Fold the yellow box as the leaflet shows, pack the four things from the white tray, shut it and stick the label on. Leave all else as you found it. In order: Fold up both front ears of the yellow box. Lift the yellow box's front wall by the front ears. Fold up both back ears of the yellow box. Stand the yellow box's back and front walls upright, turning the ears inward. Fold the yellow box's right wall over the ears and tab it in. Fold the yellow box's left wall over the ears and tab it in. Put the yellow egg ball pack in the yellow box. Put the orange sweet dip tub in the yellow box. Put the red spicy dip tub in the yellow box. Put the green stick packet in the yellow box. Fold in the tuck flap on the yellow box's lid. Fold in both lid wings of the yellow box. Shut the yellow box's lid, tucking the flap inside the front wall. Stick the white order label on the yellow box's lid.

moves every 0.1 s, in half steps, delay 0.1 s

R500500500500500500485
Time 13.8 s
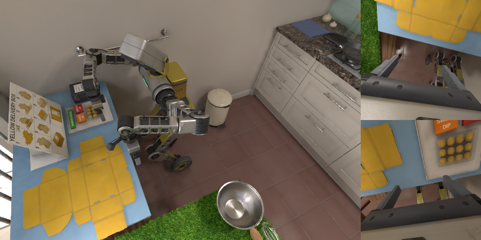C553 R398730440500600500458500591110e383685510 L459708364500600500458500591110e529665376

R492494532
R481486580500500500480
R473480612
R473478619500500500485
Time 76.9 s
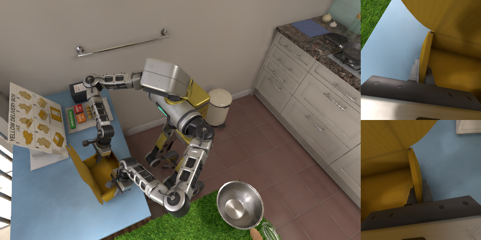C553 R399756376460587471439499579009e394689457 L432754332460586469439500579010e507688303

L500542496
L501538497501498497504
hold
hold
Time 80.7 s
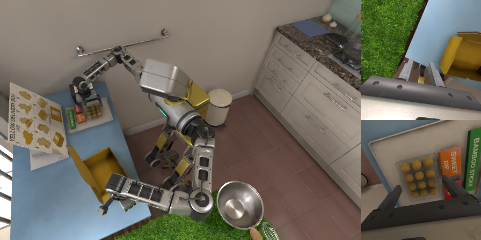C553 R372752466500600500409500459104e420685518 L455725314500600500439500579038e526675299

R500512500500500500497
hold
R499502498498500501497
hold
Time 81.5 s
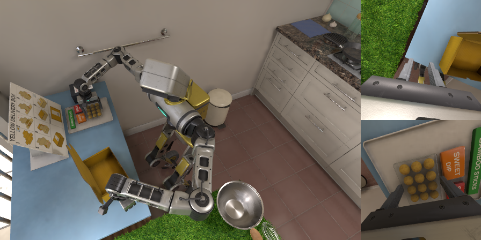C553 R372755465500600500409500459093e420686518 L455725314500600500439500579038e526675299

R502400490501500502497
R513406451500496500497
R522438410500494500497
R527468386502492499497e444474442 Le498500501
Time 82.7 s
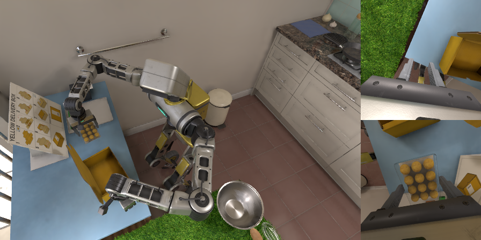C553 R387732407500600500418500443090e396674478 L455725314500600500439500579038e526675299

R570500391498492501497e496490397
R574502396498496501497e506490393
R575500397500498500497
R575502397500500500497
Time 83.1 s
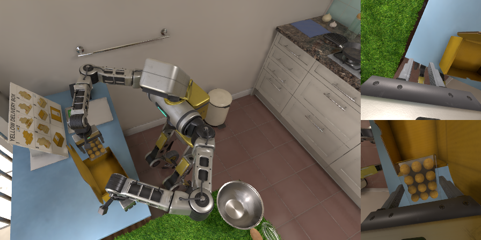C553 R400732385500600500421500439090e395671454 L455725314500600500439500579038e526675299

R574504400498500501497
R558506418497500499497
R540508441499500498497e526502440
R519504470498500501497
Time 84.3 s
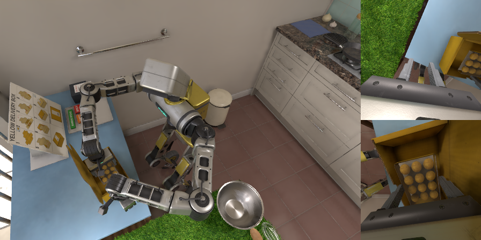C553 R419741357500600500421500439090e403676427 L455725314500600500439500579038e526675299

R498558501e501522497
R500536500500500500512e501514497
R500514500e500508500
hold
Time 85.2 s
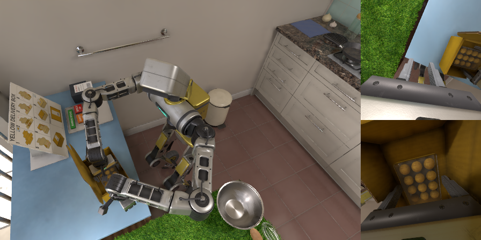C553 R419755357500600500420500440102e403683426 L455725314500600500439500579038e526675299

R480392528e487440541
R460424559500500500500
R442458582
R431484598
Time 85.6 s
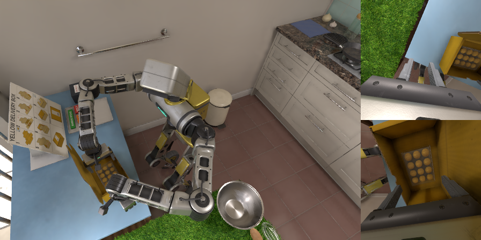C553 R416736362500600500420500440102e400672434 L455725314500600500439500579038e526675299

R426498606500502500500e476500615
R426500606500504500493e486502609
R428500606502506499500e495506605
R428502606502508499485e504508603
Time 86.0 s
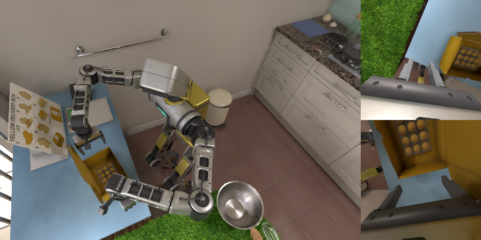C553 R399732386500600499419499441101e395672459 L455725314500600500439500579038e526675299

R429506607500508500500e512510602
R431512607501508502490
R431514607503508501500
R431514607502508499491
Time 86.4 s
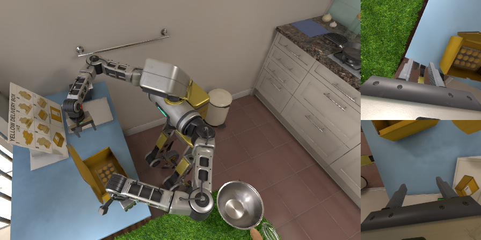C553 R385733407500600499416500445076e397675481 L455725314500600500439500579038e526675299

R431514607500508500500
R433518606500508500494
R434528603503506501500e525512548
R437540595503506501500e520512535
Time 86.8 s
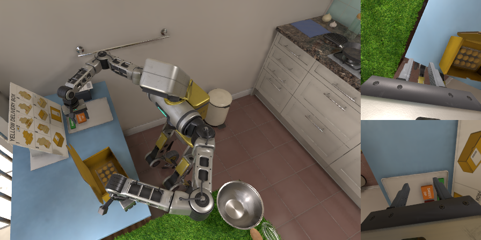C553 R370736431500600499413500450061e403679497 L455725314500600500439500579038e526675299

R453544573e514510522
R471540548
R485522522
R494508507
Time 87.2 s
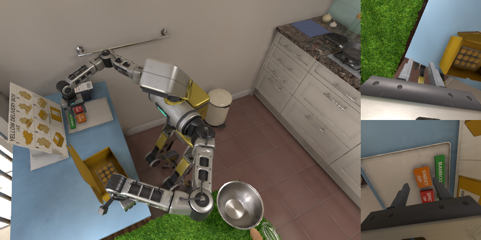C553 R358746451500600500412500453061e406682503 L455725314500600500439500579038e526675299

hold
hold
hold
hold
R498528496
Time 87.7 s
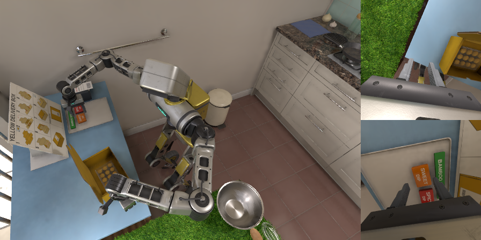C553 R357747452500600500412500453061e407682503 L455725314500600500439500579038e526675299

R496554495
R495550498
R497532499
R500518500498498501500
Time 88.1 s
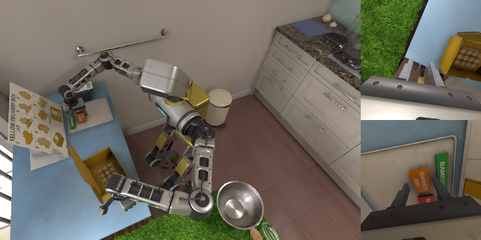C553 R356755451500600501412501453061e405684501 L455725314500600500439500579038e526675299

R500512500498498501497
R500506500500500500500
R499502498500502500497
hold
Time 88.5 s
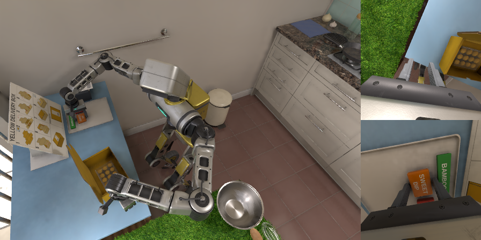C553 R356758451500600500412500452058e405684501 L455725314500600500439500579038e526675299

R498500501500500500497
hold
R500500500500500500497
hold
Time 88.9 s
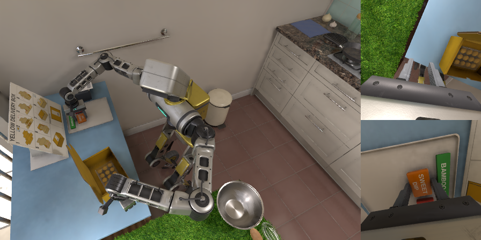C553 R356758451500600500412500453052e405684501 L455725314500600500439500579038e526675299

R500500500500500500497
hold
R500490500500500500497
R502446499500500500497
R505402496500500500497
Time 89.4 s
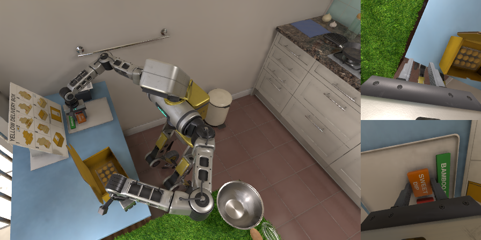C553 R356757451500600500412500453048e405684501 L455725314500600500439500579038e526675299

R518396477500498500497
R535416450500496500497e496474491
R551450421502494499497
R563478405502494499497
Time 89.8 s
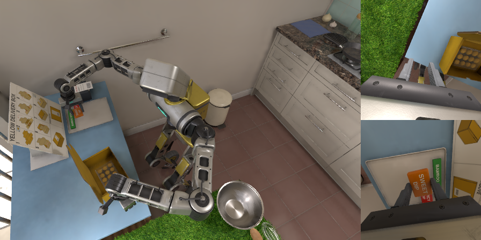C553 R360737445500600500412499452048e406680502 L455725314500600500439500579038e526675299

R567492399500494500497
R566492397499494498497
R566492397499492498497e474480431
R566492397500492500497e477480427
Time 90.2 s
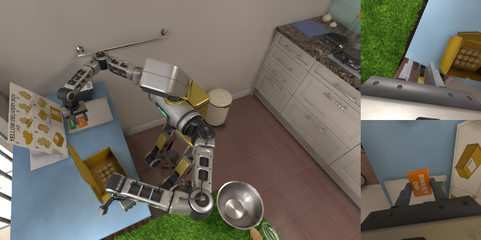C553 R374733423500600500415500448048e400677490 L455725314500600500439500579038e526675299

R567492399498494501497e480484419
R570494400499494498497e484486413
R570496400499492498497e489488404
R570500400498494501497e495492404
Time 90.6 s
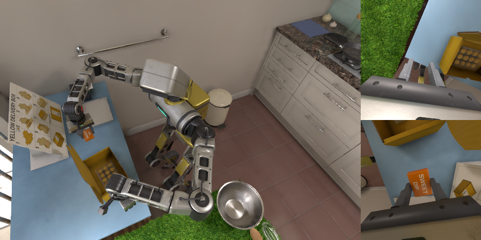C553 R389732401500600501418500443048e395673472 L455725314500600500439500579038e526675299

R572502401498496501497e503492401
R572502401500496500497e511496395
R571500402499498498497e519496398
R571500402499500498497e529496396
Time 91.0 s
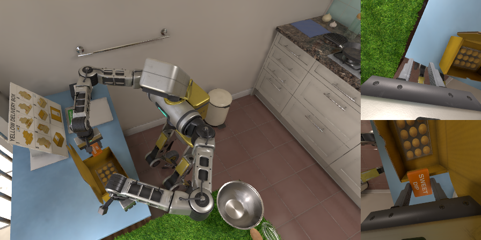C553 R405732378500600501420500440048e396671449 L455725314500600500439500579038e526675299

R570504400498500501497
R568512405498500501497
R552522425500500500497
R532526449500500500497
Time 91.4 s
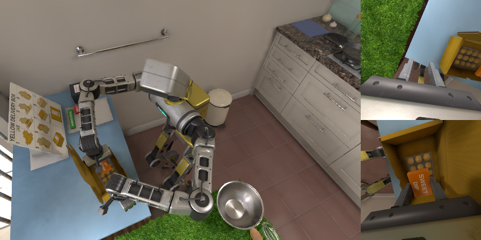C553 R420733356500600500420500440048e403672426 L455725314500600500439500579038e526675299

R513518475498500501497
R503506492498500501497
R498500501500500500497
R499500503500500500497
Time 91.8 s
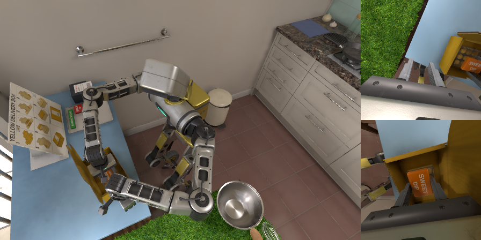C553 R425737349500600500420500440048e408675419 L455725314500600500439500579038e526675299

R500502500500500500497
R500520500500498500497
R500542500500498500497e499518498
R500552500e499522498
R500548500498500501497e499520498
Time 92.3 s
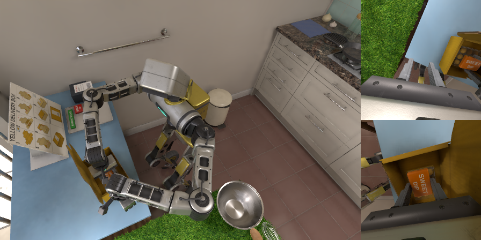C553 R425742349500600500420500439048e407677419 L455725314500600500439500579038e526675299

R500540500500500500497
R502528499500500500509
R500516500
hold
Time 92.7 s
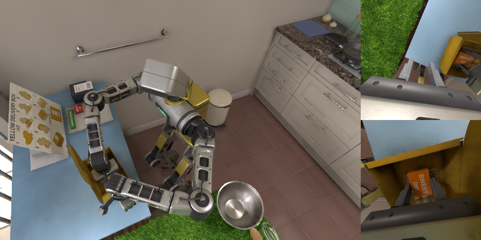C553 R425751349500600500420500439050e408681418 L455725314500600500439500579038e526675299

hold
R500490500
R500444500
R494402507
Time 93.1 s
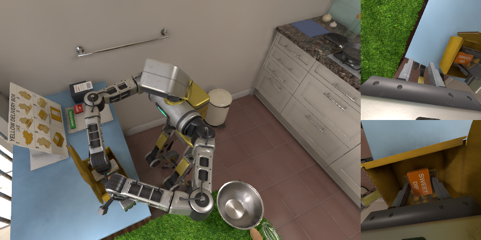C553 R425751349500600500420500439057e408681418 L455725314500600500439500579038e526675299

R474412540e477448547
R449444573e460464579
R432474593e455484596
R428492601e459496605
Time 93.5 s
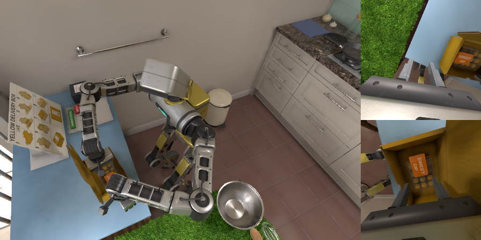C553 R419733358499600500420499439057e403672428 L455725314500600500439500579038e526675299

R428498606e467500610
R427498604e476504611
R427498604502504499500e486504609
R427500604502508499500e495504605
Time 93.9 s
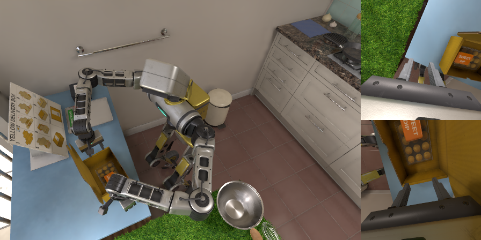C553 R403732381500600500420499439057e395672452 L455725314500600500439500579038e526675299

R429502603500508500500e504508603
R430506605500508500500e510512598
R431508607502508499500e517514593
R433510608502508499503e522514584
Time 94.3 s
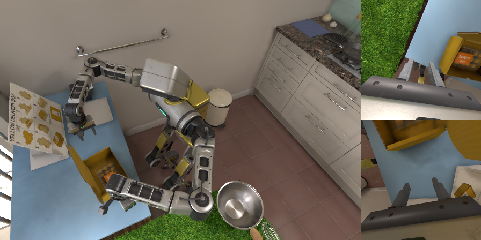C553 R387732404500600499417500444057e396674476 L455725314500600500439500579038e526675299

R433510608501508502500
R433510606501508502500
R433512606500508500500
R435512607500508500500
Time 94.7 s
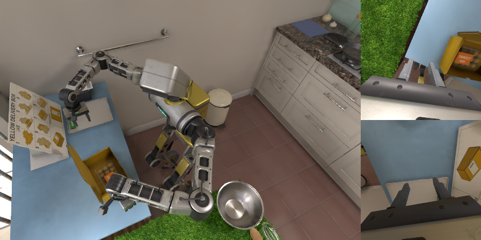C553 R372735428500600500414500449060e402677494 L455725314500600500439500579038e526675299

R435512607503508501500
R433514606503506501500
R436526602500506500500
R441540595500506500500e513504514
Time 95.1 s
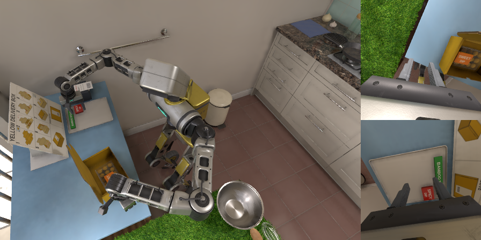C553 R358738452500600500411500454060e407681504 L455725314500600500439500579038e526675299

R454542575
R467534549
R484522524
hold
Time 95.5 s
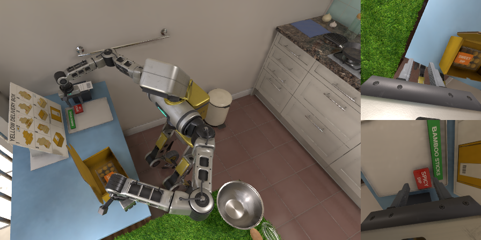C553 R348746469501600500410501457060e409682506 L455725314500600500439500579038e526675299

R499500498
hold
R497500503500500500497
R484498522
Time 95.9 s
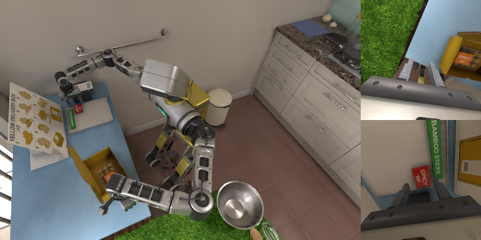C553 R347747470500600500410500457060e409683506 L455725314500600500439500579038e526675299

R472504541
R479530531500498500500
R491552510
R498546501
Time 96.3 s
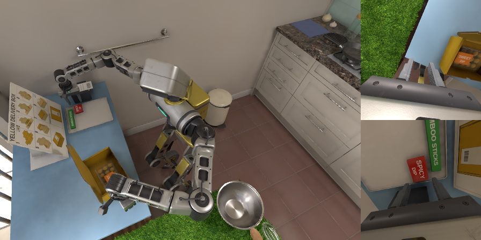C553 R343750476501600500410500456057e408683505 L455725314500600500439500579038e526675299

R500530500
R502518499
R502512499500500500497
R500506500
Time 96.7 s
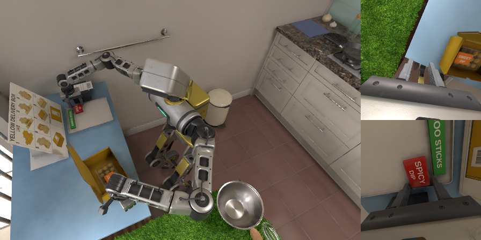C553 R343757476500600500410500456057e407685504 L455725314500600500439500579038e526675299

R500502500500500500497
hold
R500500500500500500497
hold
